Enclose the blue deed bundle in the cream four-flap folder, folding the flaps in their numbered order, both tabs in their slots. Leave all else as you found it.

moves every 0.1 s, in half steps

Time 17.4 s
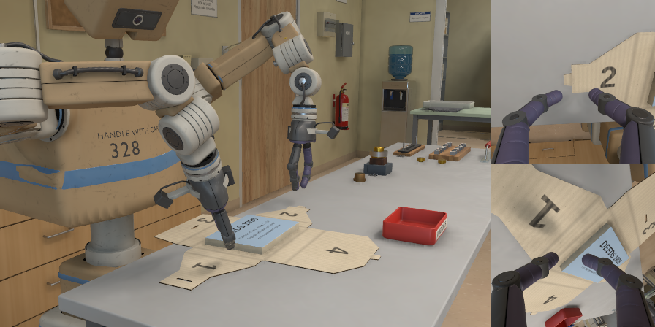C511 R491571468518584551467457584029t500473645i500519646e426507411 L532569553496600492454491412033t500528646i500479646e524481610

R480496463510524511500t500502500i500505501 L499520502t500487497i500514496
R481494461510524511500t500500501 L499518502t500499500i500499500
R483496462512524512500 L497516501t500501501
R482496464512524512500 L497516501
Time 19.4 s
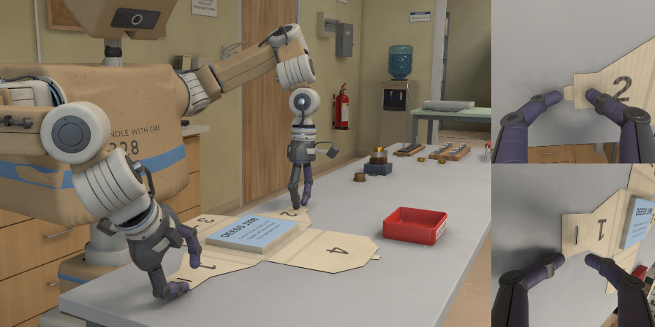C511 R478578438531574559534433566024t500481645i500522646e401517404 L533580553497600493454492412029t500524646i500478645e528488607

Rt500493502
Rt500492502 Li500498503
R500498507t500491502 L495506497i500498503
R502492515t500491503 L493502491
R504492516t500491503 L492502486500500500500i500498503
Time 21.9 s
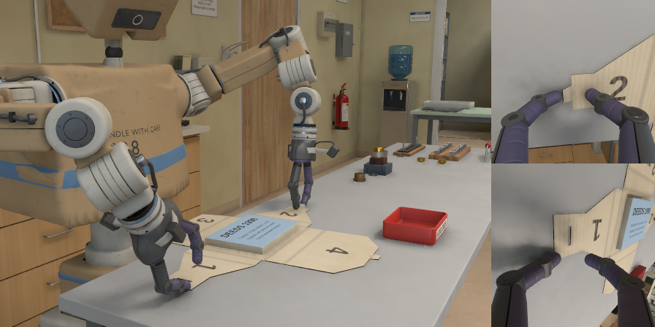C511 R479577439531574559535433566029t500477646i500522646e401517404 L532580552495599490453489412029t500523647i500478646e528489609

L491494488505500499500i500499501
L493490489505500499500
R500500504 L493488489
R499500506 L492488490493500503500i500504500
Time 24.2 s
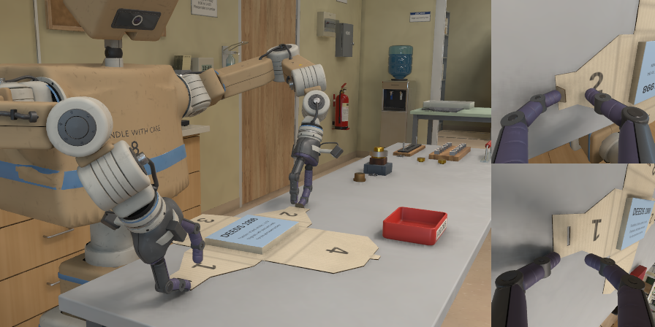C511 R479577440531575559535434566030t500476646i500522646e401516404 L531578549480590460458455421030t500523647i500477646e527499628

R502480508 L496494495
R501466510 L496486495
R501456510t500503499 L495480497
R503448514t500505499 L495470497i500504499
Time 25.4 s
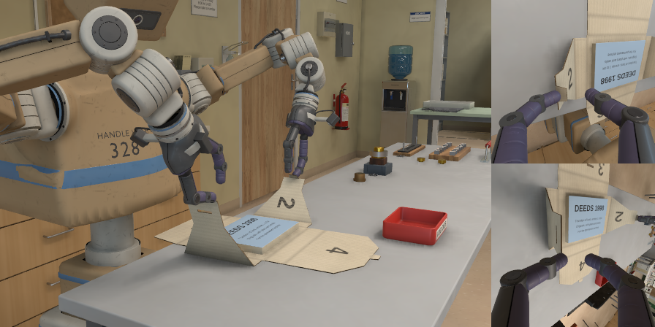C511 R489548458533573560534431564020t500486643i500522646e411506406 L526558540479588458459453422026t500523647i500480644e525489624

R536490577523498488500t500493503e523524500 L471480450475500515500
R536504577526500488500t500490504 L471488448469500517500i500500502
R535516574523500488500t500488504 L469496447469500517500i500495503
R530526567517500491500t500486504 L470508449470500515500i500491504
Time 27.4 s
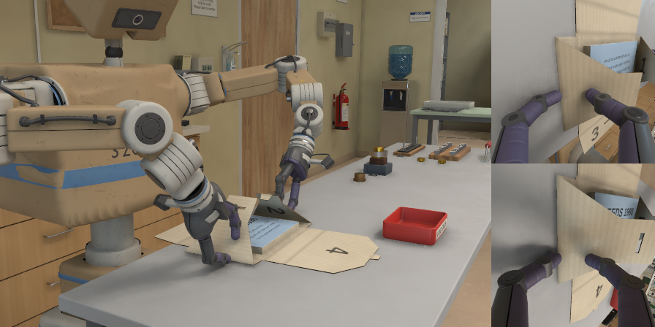C511 R493577467532573560534432565028t500477647i500522646e418519407 L520578529469574441465433434029t500523646i500478646e531507623

R503498511 L493500491
R502498508 L492500493
Rt500500499 L494500494i500497501
hold
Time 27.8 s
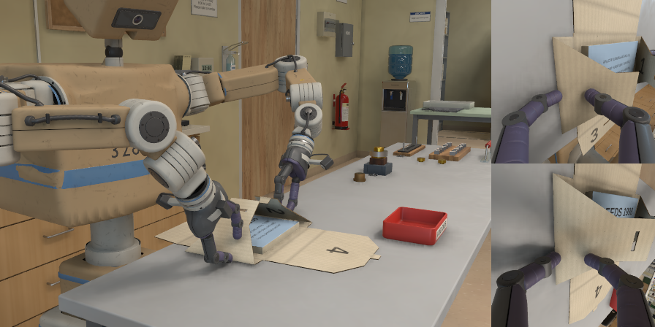C511 R494577468532573560534432565029t500476646i500522647e419518407 L520578528470575441465434434028t500523645i500479646e531507622

Li500497501
Ri500502500 Lt500501501
hold
R501490505t500502500
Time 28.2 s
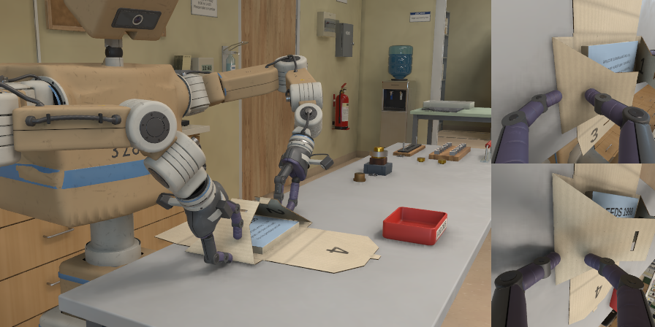C511 R494577469532573560534432565030t500476646i500522647e420519407 L520578528469575441465434434028t500523646i500478646e531507622

R502480508
R501478510 Li500497502
R502480508i500498499
R502484508t500506498i500492498 Li500496502
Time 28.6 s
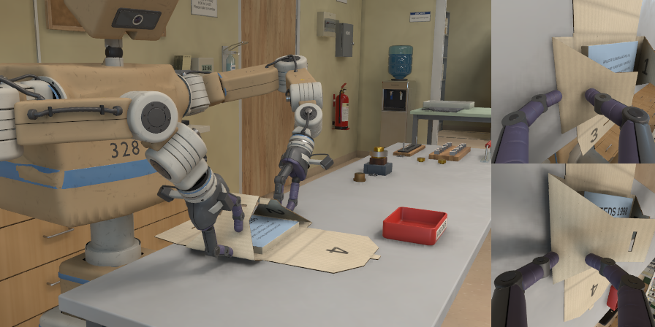C511 R495574470532574560535432565032t500474646i500523647e420517407 L520578528469575441465434434028t500523646i500478646e531507622

R502486508t500510497i500488496
R503488511
R505490512t500506499i500495499
R505494512t500501500i500502501
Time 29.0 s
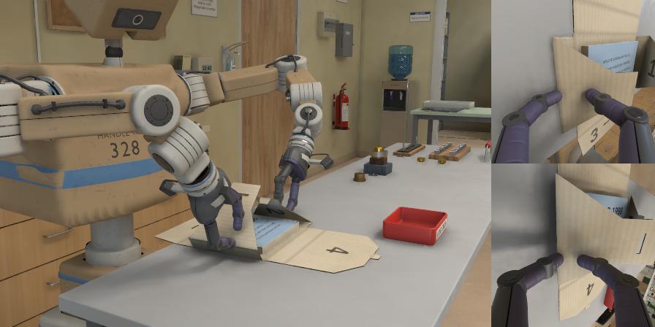C511 R495572471532573560534432565015t500480645i500512643e421516408 L520578528469575441465434434028t500523646i500478646e531507622

R503496511t500496502i500511504
R496496495t500495502i500510503 L497500498i500495502
R483498474t500495502 L497500501
R479510464503500499500t500496501
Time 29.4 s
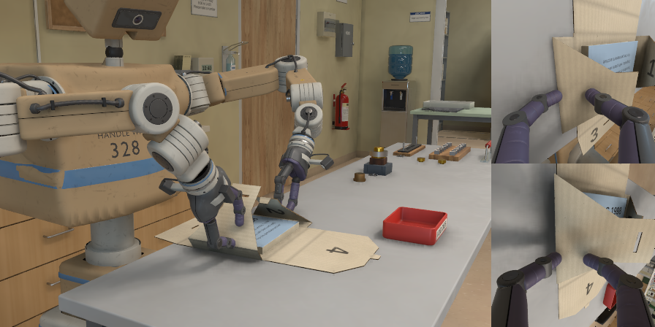C511 R495572469532573560534432565028t500477646i500521646e420516407 L520578528469575441465434434028t500523646i500479647e531507622

R481526470507500497500t500499500i500502500
R490528485507500497500t500501499i500502500
R501520503505500496500 Li500494502
R507508516505500496500t500501500
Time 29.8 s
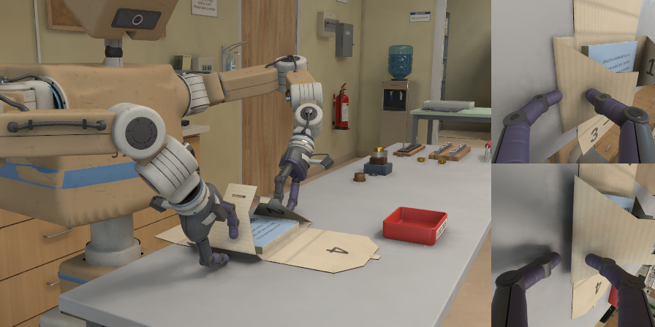C511 R493577466533570563533429562030t500476646i500523646e416520406 L520578528469575441465433434028t500523646i500479647e531507623

R510500522507500497500 L497500498t500500499i500493501
R509494524507500497500 L495500497
R511494525
R508494521i500500501 L495502497
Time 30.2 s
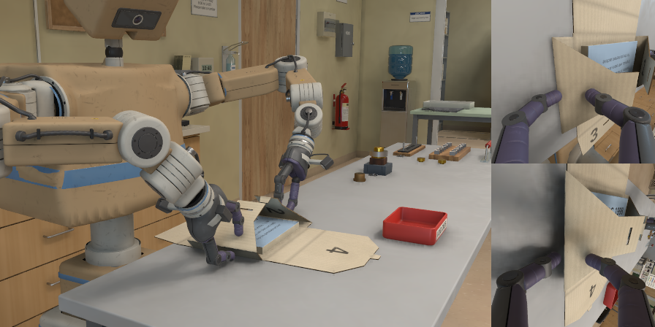C511 R495577470535567566531426559030t500477646i500523646e418522406 L520578528469575441465433434029t500523645i500478646e531507622

R508494518 L495502497i500493502
R507494516 Lt500501501i500494502
R505496515 L495500497t500498500i500503500
R503496511t500502500 L494492494t500495499i500509498
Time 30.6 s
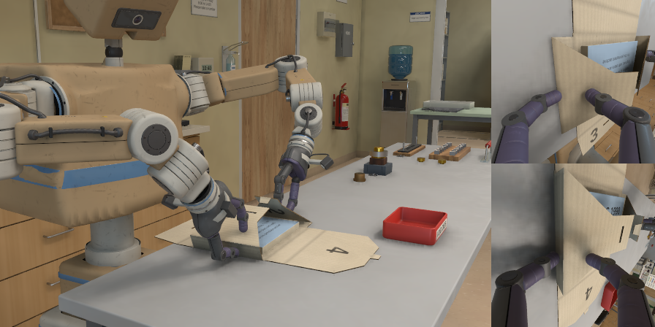C511 R497576473535567566531426559032t500475646i500524647e420522407 L520578528469575441465434434029t500523646i500478646e531507622

R500498507500500500500i500499499 L491478488496500502500t500494498i500510497
Rt500503499 L491472488t500497499i500508498
R499498506 L492476490t500501500i500506498
L492484493497502501500t500503501i500503499
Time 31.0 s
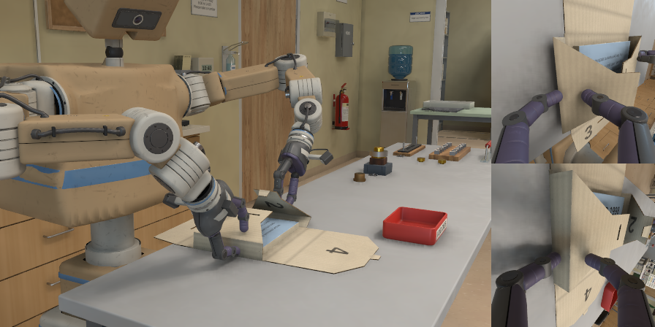C511 R497576474535567565532426559029t500477646i500522646e421522407 L519574527469574441466433434023t500518644i500479646e531505622

R498498503t500502500 L492488493t500504501i500502500
R498498503500500500500 L493490491i500501500
R498496503497500501500 L493490489
L493494489i500503500
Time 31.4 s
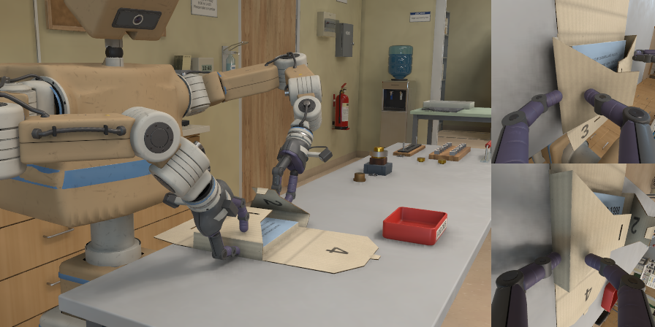C511 R497576474535568565532427560029t500477646i500522646e421522407 L518572525468574440466432435027t500522645i500479646e531505621

R499496502496500502500 L493496489t500498500i500505499
R497496498492500505500e513480505 L500496504t500496499i500507499e499498502
R493494491487500506500t500503500 L512494526t500501501i500497502e492496521
R494492494480500509500 L516504535495500501500t500503501i500495502
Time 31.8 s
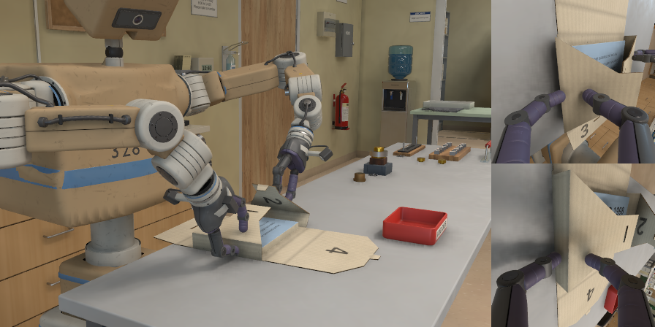C511 R497576473533571562534430563029t500477646i500522646e423518408 L518572526468574440466432435021t500520645i500483645e530504623

R498490503473500514500t500501500 L513524533493500503500
R502490508473500514500t500499500 L507530516493500503500t500503501i500497500
R504492509473500514500t500498500 L498522499495500504500
R501494505480500509500 L493510491
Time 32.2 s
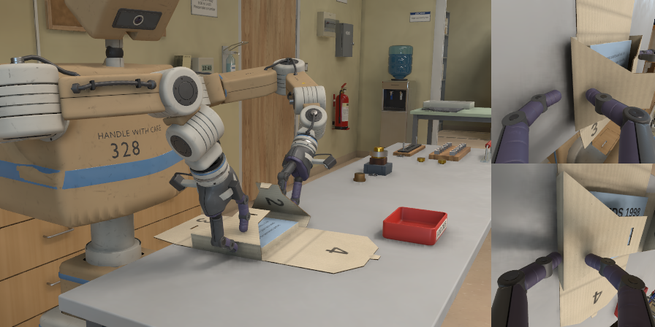C511 R497574473524586545540448576029t500477646i500522646e432510413 L521577530466570437467428438030t500524646i500478647e530509627

hold
hold
R497498501
Lt500499500i500497501
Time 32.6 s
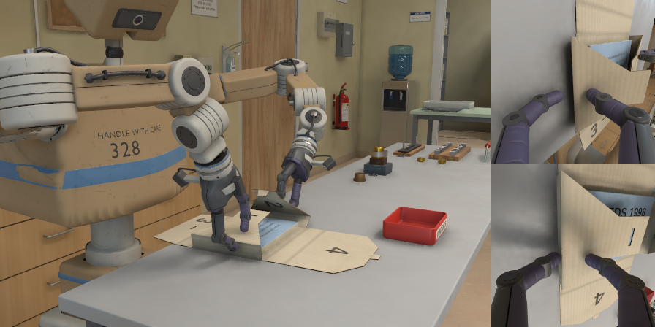C511 R497574474523588542541452577030t500476646i500523646e434508415 L521577530466570437467428438028t500524646i500479646e530509627

Ri500500501
R498500503 Li500496502
hold
R498498503 Li500496501
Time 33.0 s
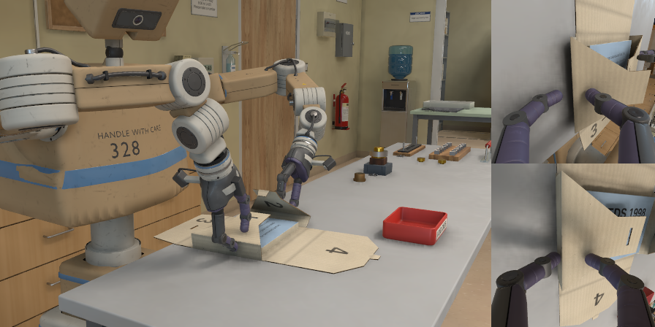C511 R497575474523588542541452577030t500476646i500523647e435508415 L521577530466570437467429438028t500523646i500479647e530509627

Rt500501500
hold
Rt500502499 Li500495501
R499498502i500500499 L495500497
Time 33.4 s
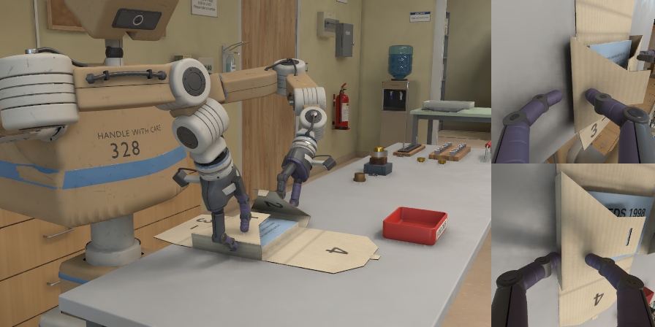C511 R497574474523588542541452577030t500476646i500523647e435508415 L521577530466570437467429438028t500523646i500479647e530509626

R500498504499500502500 L491500488497500501500t500499499
R502498508 L486498480495500501500
R502498508497500501500 L484494479493498503500
Rt500502500 L486492480496500502500t500501500i500496500
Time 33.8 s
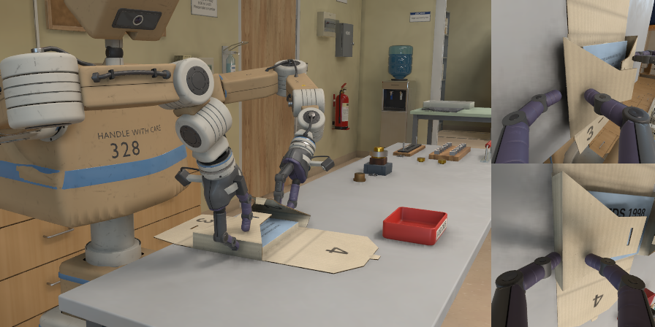C511 R498575475522588541541453578029t500477646i500523646e436508416 L519577527466568435468427440029t500522645i500477647e531510625

R500498504 L489488484504500498500
R498498503 L490484485510500494500
L489484487515500490500i500502500
L489486487518500490500t500501501i500504500
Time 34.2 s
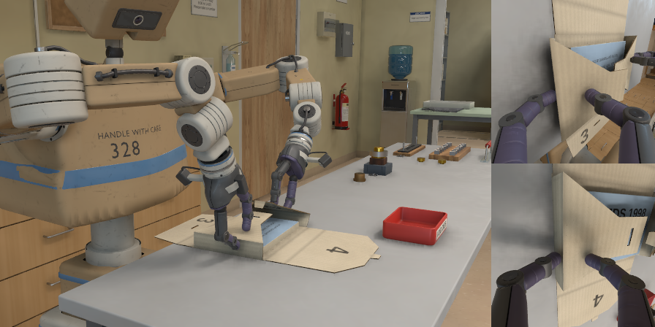C511 R498575476522589541541453578029t500477646i500523646e437508417 L517575524468573440466432435034t500523645i500473647e532506620

L491490488517500491500i500506499
L494492490513500494500
Li500507498
L497496498501500498500i500508498
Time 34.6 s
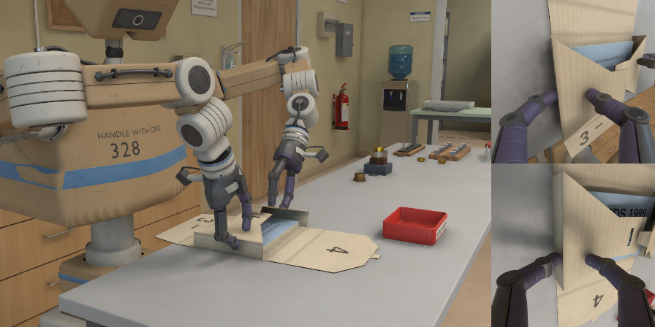C511 R498575476522589541541453578029t500477646i500523646e437508417 L517574522472580447463440429034t500524646i500473647e532501613

Li500508498
Li500508498
Rt500501500
Li500507499
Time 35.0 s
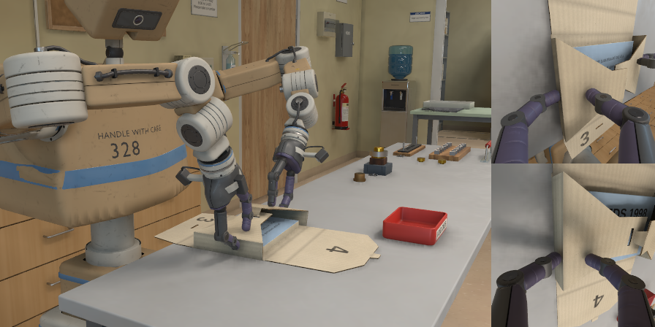C511 R498575476522588541541453578029t500477646i500523646e437508417 L516574522472580447462440429031t500524646i500477646e532501613

Li500507499
hold
hold
hold
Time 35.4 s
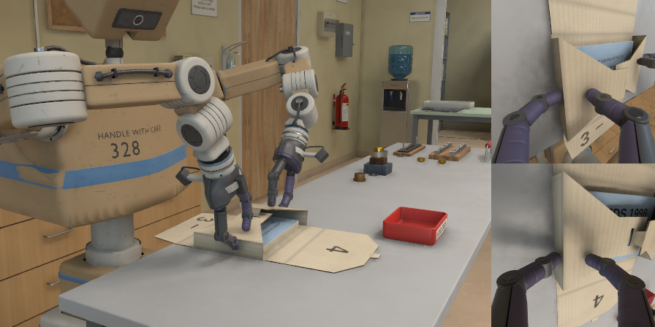C511 R498575476522588541541453578029t500477646i500523646e437508417 L516574522472580447462440429029t500524646i500479647e532501613

hold
L497498501497500501500i500504499
L496498500
L497498498500500500500
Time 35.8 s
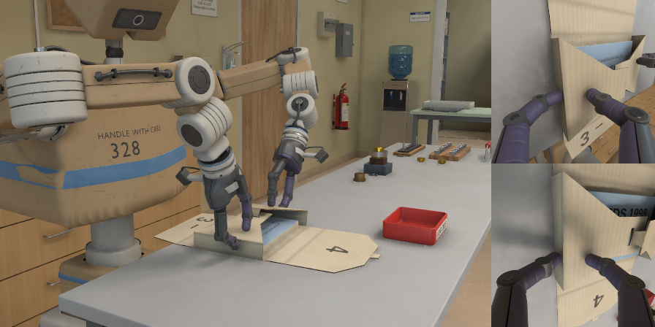C511 R498575476522588541541453578029t500477646i500523646e437508417 L516574522472579446463439430029t500524646i500479647e532502614

L497496498504500498500
L497496498507500497500
L498498496509500496500i500503499
L496498495516500493500t500499500
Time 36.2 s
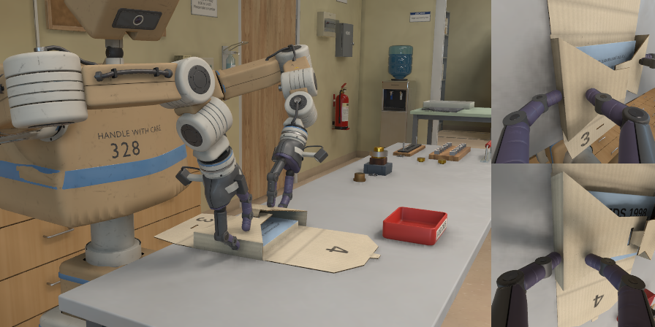C511 R498575476522589541541453578029t500477646i500523646e437508417 L516574521473582450462443427029t500524646i500479647e532500611

L494498494521500489500e493462445
L494500494523500485500
L494500494522500487500i500503498
R499498502 L494498494517500491500
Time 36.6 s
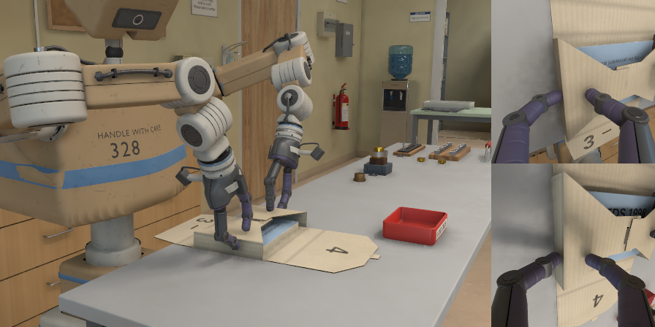C511 R498575476522588541541453578029t500477646i500523646e437508417 L516575520481591463457458420028t500523646i500479646e530492599

L495498497509500496500i500502499
L498500499504500498500t500500499
L497500501
hold
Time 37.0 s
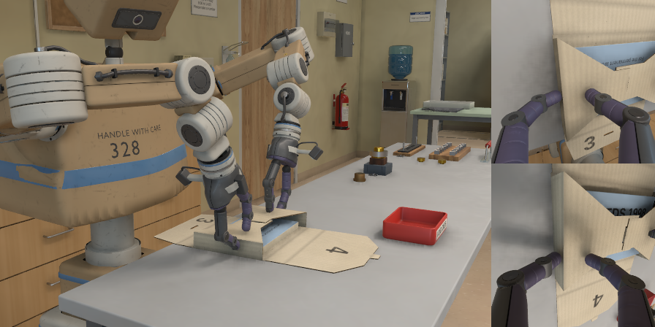C511 R498575476522588541541453578029t500477646i500523646e437508417 L515575520483593467457463418028t500523646i500478646e529490596

Li500502500
hold
Lt500500501e507518500
Le513534501
Rt500500499 Li500502500e516542500
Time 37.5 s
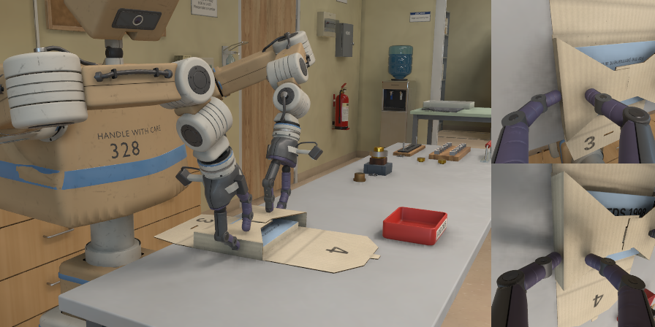C511 R498575476522588541541453578029t500477646i500523646e437508417 L515575520483593467456463418029t500523646i500478646e531494597

L497500501499498502500e515542502
R504498493505496499500 L488498500490496506500e516548521
R510496483510494494500t500501500 L478498498482494508500i500502500e512544535
R516496477508492495500 L464498495487492506500e508526521
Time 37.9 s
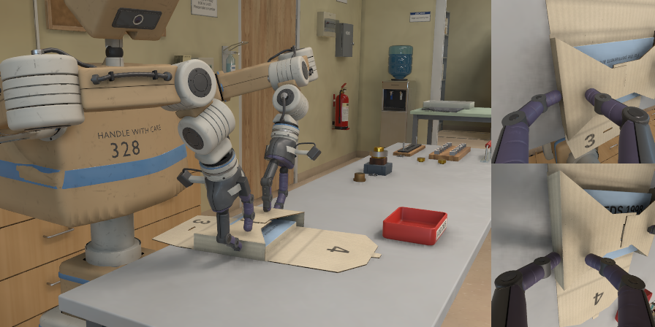C511 R499574474523587545539450577030t500476646i500523646e436509415 L513575520481590460460456420029t500523646i500478646e534503601

R520498475503490499500 L453496489493490503500i500501500
R526498471500486500500 L446496482497488501500
R531498472500484500500t500502500 L440498476500486500500
R534498474500484500500 L432498469500484500500
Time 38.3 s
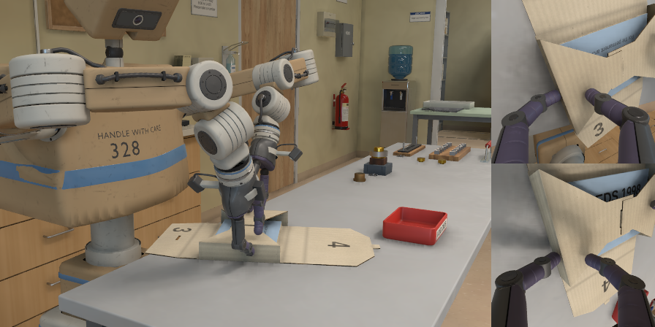C511 R504574468518586548531449580030t500476646i500523646e439508418 L503574516483588456468453418030t500523646i500477647e534503596

R536498479500484500500t500502500 L427498462500482500500
R533498484498484499500 L427498454500482500500
R532498489498482499500t500502500 L427498450499482502500
R528500496500482500500t500503500 L430498445499484502500i500504500
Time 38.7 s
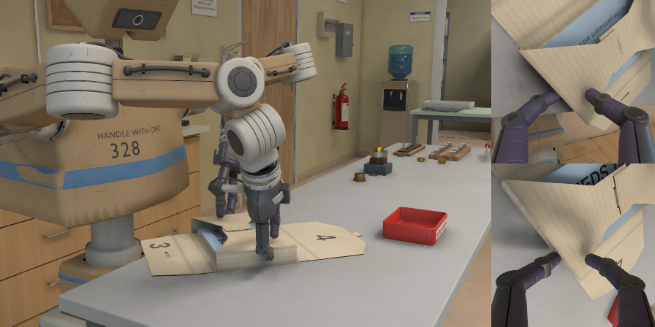C511 R512574463512586550521449583030t500476646i500523646e448505426 L487574506489589455479454414030t500523646i500476647e529500577

R525498501500484500500 L434498440498484499500
R520498505498484499500 L439498438498484499500i500504499e445486412
R514498508498486499500 L445498440498484499500e444490422
R509496512500486500500 L455498443497486501500e449496437
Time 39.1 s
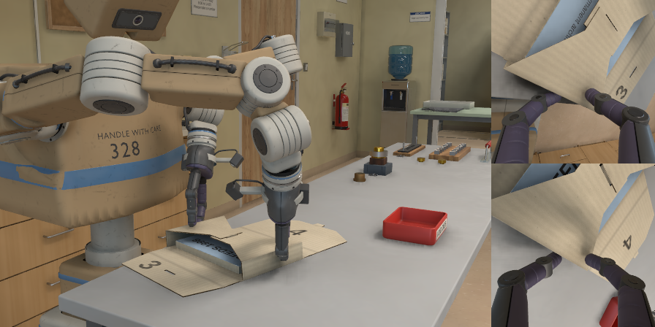C511 R517575463507586551512449585029t500478646i500523646e456504436 L476575495494589454488454412029t500523646i500477647e517496557

R506496513500488500500 L463498448497488501500
R503498514500490500500t500501499 L472498458500490500500
R501496510500494500500 L479494469500494500500
R498486499501496498500 L490486494
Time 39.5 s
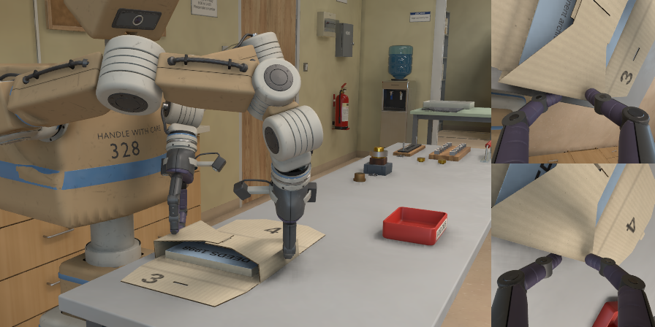C511 R518574465502586552504448585029t500478646i500523646e459504442 L468575484498589454496454411028t500523646i500478646e508496548

R497478486503500499500 L500476519
R484472472507506500500t500499500 L524472542501508498500i500501500
R467468457510514499500 L551472556505518499500i500498501
R452468448510520499500 L568474561507524500500e562488583
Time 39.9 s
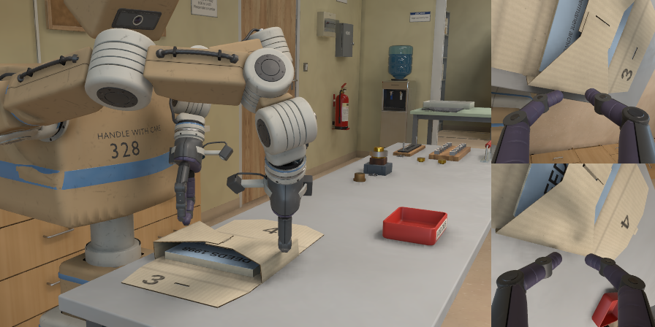C511 R515569458506583556507444583029t500478646i500523646e455501436 L473569490496589455490455411027t500523646i500479646e514493556

R439472445510522499500 L573480562510526499500e556486589
R431480447510522499500 L575490561514524497500i500499500
R426490449509522501500 L579502559516520496500
R425504453507520500500 L578514556520518493500
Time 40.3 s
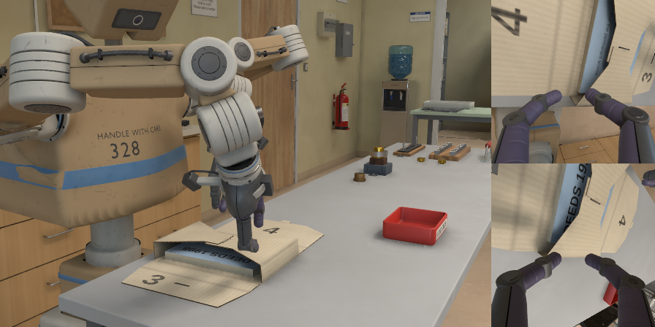C511 R502565446516579559520439576029t500477646i500523646e435503416 L490568503491593464474463411029t500523646i500478647e524491573

R423518457505518499500 L581520555521516492500
R422524458505518499500e404530457 L581522555521516492500
R424524460505518499500e406524467 L580524557521516492500
R429522463505518499500 L577522555521516492500
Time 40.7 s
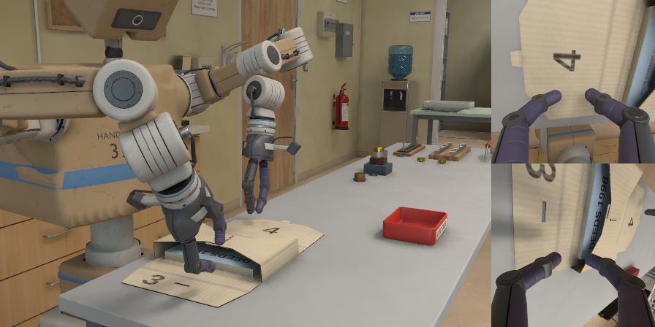C511 R486570436526576559530435570029t500477646i500523646e412510406 L507573515492598480461479410029t500523646i500478647e527492580

R436522467504516500500 L571520549518514492500
R450516475503512499500 L555514537514512492500
R464510483502508501500 L539510528510508494500
R482502492 L520504514505504496500
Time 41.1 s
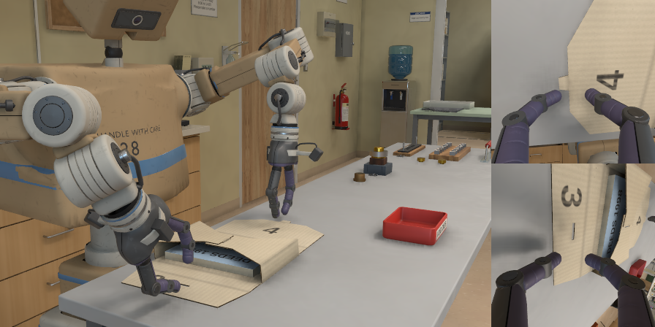C511 R476574430532574558536433565029t500477646i500523646e398514404 L520577523495600492453490412029t500523646i500478647e527492581

R496498500500500500500
hold
L498496503
hold
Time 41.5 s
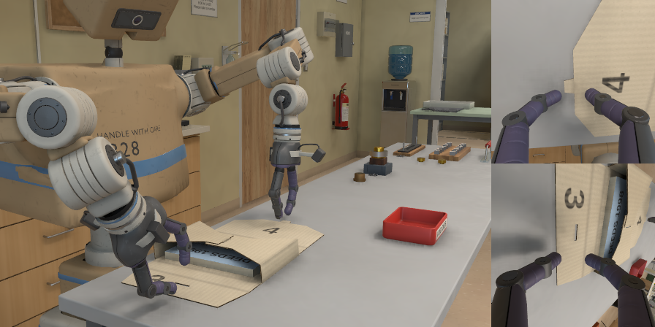C511 R475574430532574559536433565029t500477646i500523646e398514404 L521577524496600492452491413029t500523646i500478647e527492581

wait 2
R500496504
hold
L500498504
hold
